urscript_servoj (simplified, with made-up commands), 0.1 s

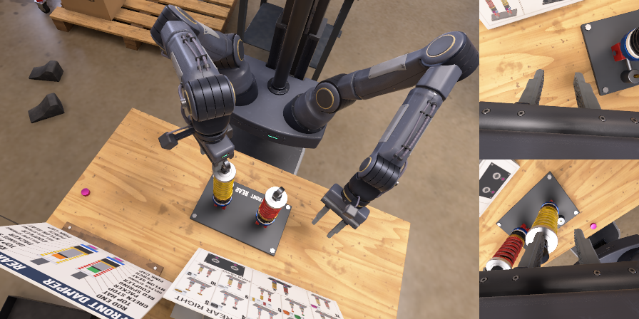R joints -12 45 47 48 -46 110 76, 513 -39 291, 0 0 -100, -55 -83 0, 42. L joints 56 15 50 109 -26 35 -17, 490 296 114, 46 -17 -87, -35 -94 0, 42. Torso joints 375. Base. Camera 799 99 916, -45 -11 -89, -39 92 8
right: servoj([-0.2137, 0.7846, 0.8160, 0.8435, -0.8001, 1.9226, 1.3222])
right: rq_move(157)
left: servoj([0.9803, 0.2627, 0.8777, 1.8997, -0.4570, 0.6039, -0.2931])
left: rq_move(158)
set_torso([0.375])
set_base([0.000, 0.000, 0.0000])

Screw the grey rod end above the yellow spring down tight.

right: servoj([-0.1854, 0.7189, 0.8300, 0.9684, -0.7483, 1.8878, 1.4009])
